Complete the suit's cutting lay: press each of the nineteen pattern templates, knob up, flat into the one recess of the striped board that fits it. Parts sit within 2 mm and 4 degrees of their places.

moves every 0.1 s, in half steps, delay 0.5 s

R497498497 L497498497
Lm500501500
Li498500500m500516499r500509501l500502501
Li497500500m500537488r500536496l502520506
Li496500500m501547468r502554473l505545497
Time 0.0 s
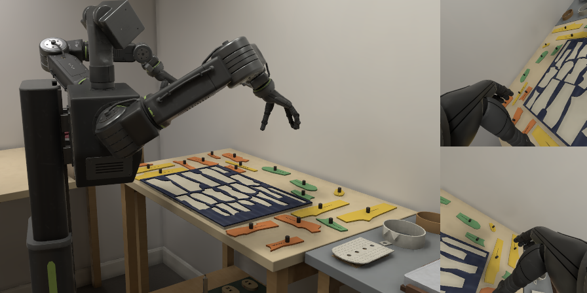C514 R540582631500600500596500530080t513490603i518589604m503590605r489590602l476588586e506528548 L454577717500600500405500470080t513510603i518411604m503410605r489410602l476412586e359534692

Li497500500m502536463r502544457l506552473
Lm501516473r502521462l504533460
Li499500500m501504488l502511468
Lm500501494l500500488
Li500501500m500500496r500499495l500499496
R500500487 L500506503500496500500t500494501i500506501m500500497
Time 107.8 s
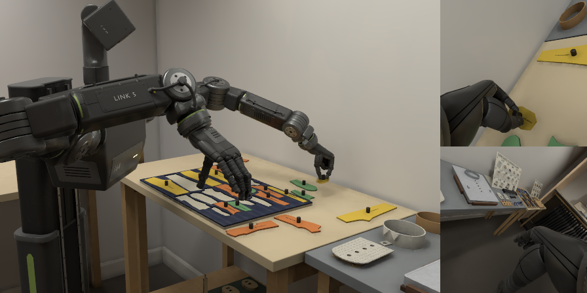C514 R498580480500600501586500449080t513490603i518589604m503590605r489590602l476588586e411547455 L580631661501600501401501483002t512471605i513450606m505463561r491467554l482467549e489565686

L394500466498580501500
L395500465498580501500
L395500465500580503500
L395500465500582503500
L395502465498582504500
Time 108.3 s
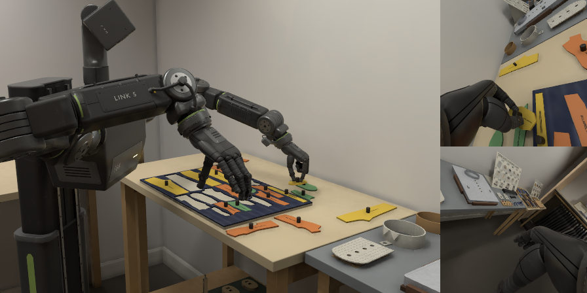C514 R498580480500600501586500449080t513490603i518589604m503590605r489590602l476588586e411547455 L557630654501600501409500543002t512471605i513450606m505463561r491467554l482467549e473567699

L399508466497578503500
L413522471497566503500
L432532478498552501500
L457538486500532503500
L479534494
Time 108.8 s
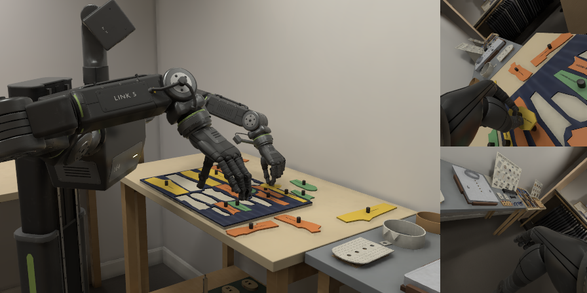C514 R498580480500600501586500449080t513490603i518589604m503590605r489590602l476588586e411547455 L534631646501600501450499587002t512471605i513450606m505463561r491467554l482467549e462569704

L493524498
L497514500
hold
hold
hold
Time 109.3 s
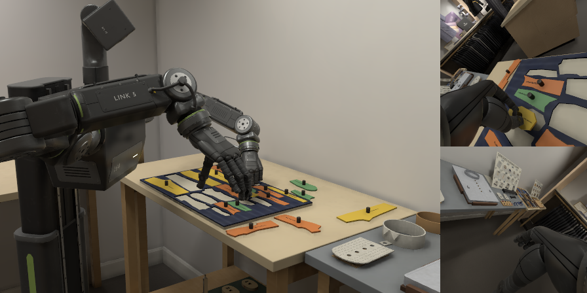C514 R498580480500600500586500449080t513490603i518589604m503590605r489590602l476588586e411547455 L517636640501600500494500600002t512471605i513450606m505463561r491467554l482467549e461569704

L498504501499502498500
L498506501
L498508501
hold
L500504500502500499500
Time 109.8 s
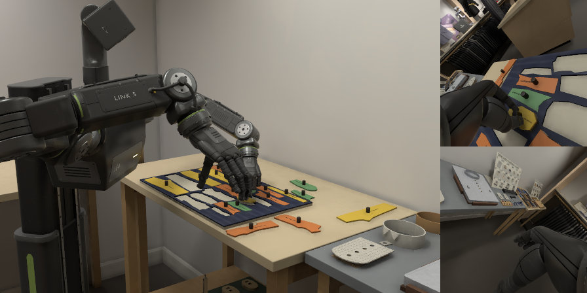C514 R498580480500600500586500449080t513490603i518589604m503590605r489590602l476588586e411547455 L516639640500600500496500600002t512471605i513450606m505463561r491467554l482467549e462570704

hold
L498502501
L496500501
L494500499
L496500498
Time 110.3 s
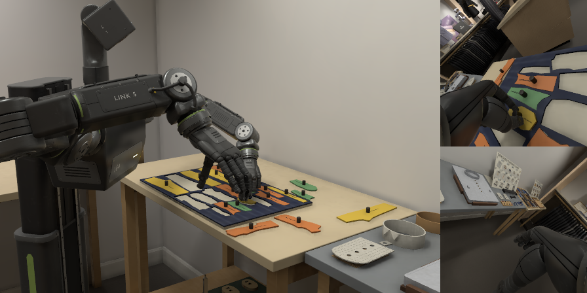C514 R498580480500600500586500449080t513490603i518589604m503590605r489590602l476588586e411547455 L517641640501600500497500600002t512471605i513450606m505463561r491467554l482467549e462570704

L499500498
L502502499
L500504500
L498504501
hold
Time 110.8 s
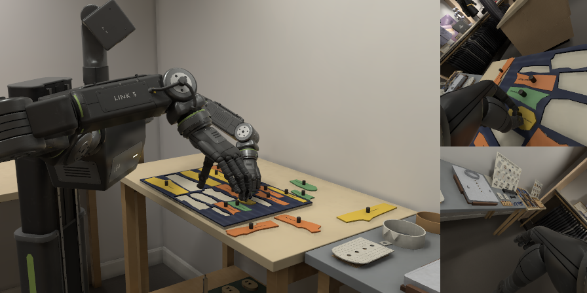C514 R498580480500600500586500449080t513490603i518589604m503590605r489590602l476588586e411547455 L516641640501600500497500600002t512471605i513450606m505463561r491467554l482467549e462570704

hold
Lt501498499m500500499r500499499
Lt500499500i500501500r500500499
L497498500t500501500i500499500m500500501r500501500
L497496500t500501500i500498500m500500501r500500501
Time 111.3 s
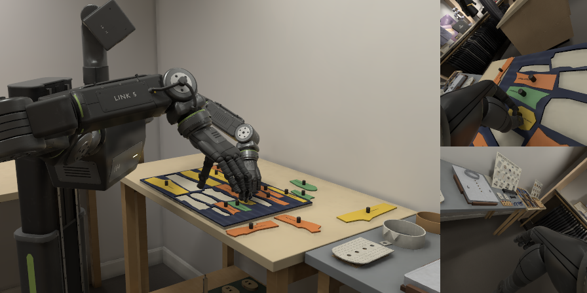C514 R498580480500600500586500449080t513490603i518589604m503590605r489590602l476588586e411547455 L517642640501600500497500600002t512471605i513450606m505463561r491467554l482467549e463570704

L498486501t500502500i500498500
L498472501t500503500i500497500
L497446500t500506500i499495500
L499426498t500508500i499492500l500500501
L497430500500500503500i499494500
L497448500t500503500m500500501r500500501
L500470500i500499499
L500486500
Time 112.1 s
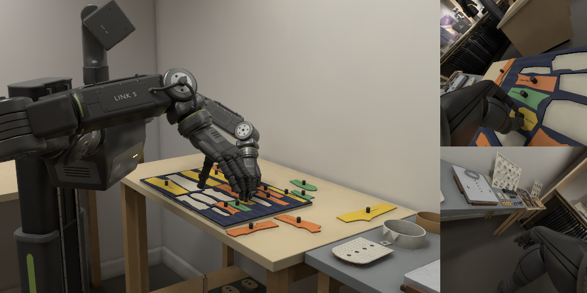C514 R498580480500600500586500449080t513490603i518589604m503590605r489590602l476588586e411547455 L516639640501600500497500600006t512474605i513447606m505463562r492466555l482467549e462570704

hold
hold
hold
B497503503
B487510512
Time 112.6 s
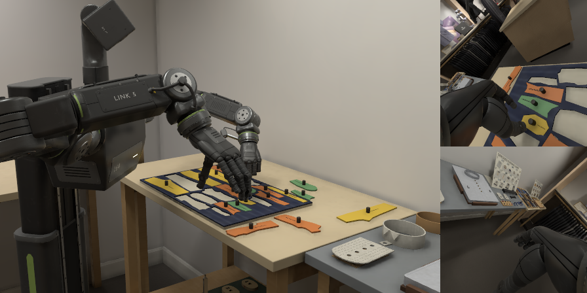C514 R498580480500600500586500449080t513490603i518589604m503590605r489590602l476588586e411547455 L516627640500600500497500600016t512481605i512441605m505463562r492466556l482467550e459569705

B475520524
B465527534
B461529537
B464527534
B474521525
B487511513
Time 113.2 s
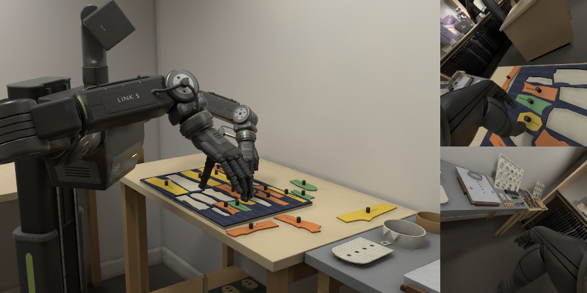C514 R498581485499600501587501451080t513490603i518589604m503590605r489590602l476588586e411547458 L513627645499600501495499600016t512481605i512440605m505463562r492466556l482467550e455569708

B494508508
B492516514
B485529525
B479539533
B477543536
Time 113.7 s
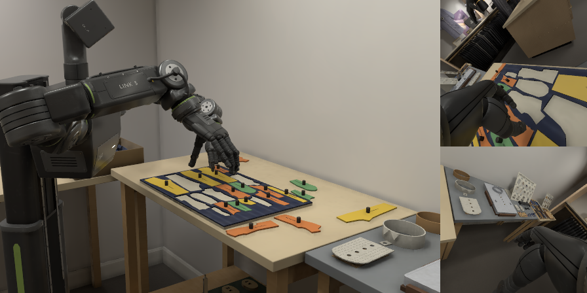C514 R493579516500600500592500461080t513490603i518589604m503590605r489590602l476588586e412547477 L489627677500600499483501599016t512481605i512440605m505463562r492466556l482467550e425569731

B479539532
B485528523
B493513512
hold
hold
